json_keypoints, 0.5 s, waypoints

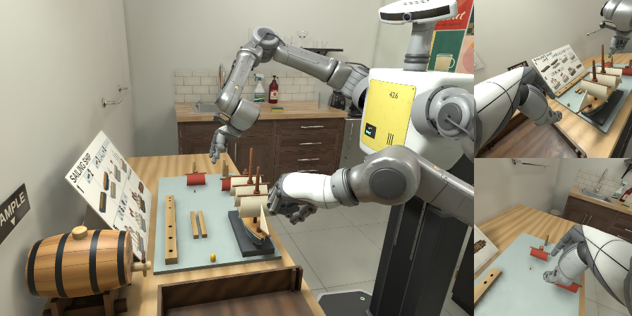R 640 -206 165, 37 1 -93, 7 -100 2, 24, tips 14 22 135, 16 78 136, 7 47 80, -11 43 71. L 531 310 218, 14 -45 -88, -88 35 -32, 18, tips 15 -27 135, 17 -75 136, 7 -47 80, -11 -43 71. Base. Camera 721 843 536, -15 -93 -34, -99 15 2
{"right": {"points": [595.3, -207.3, 276.7, 638.3, -184.2, 164.8, 641.6, -228.2, 165.7], "thumb": [13.9, 22.2, 134.6], "index": [16.5, 78.5, 136.0], "middle": [7.1, 46.6, 80.2], "ring": [-10.6, 43.1, 71.2]}, "left": {"points": [514.1, 363.5, 324.2, 514.6, 316.5, 212.2, 547.9, 303.1, 224.4], "thumb": [14.6, -27.0, 134.6], "index": [16.7, -75.0, 135.7], "middle": [7.1, -47.2, 80.1], "ring": [-10.8, -43.4, 71.2]}, "base": [0.0, 0.0, 0.000]}

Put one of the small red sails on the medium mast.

{"right": {"points": [650.9, -295.2, 230.3, 694.3, -271.3, 118.9, 697.1, -314.7, 119.2], "thumb": [14.2, 23.4, 134.5], "index": [16.4, 78.4, 135.9], "middle": [7.1, 46.8, 79.6], "ring": [-10.6, 43.2, 71.3]}, "left": {"points": [513.6, 364.5, 324.3, 514.2, 317.4, 212.3, 547.3, 304.1, 224.4], "thumb": [14.6, -27.1, 134.6], "index": [16.6, -74.9, 135.7], "middle": [7.1, -47.4, 80.2], "ring": [-10.8, -43.5, 70.8]}, "base": [0.3, 0.2, 0.001]}
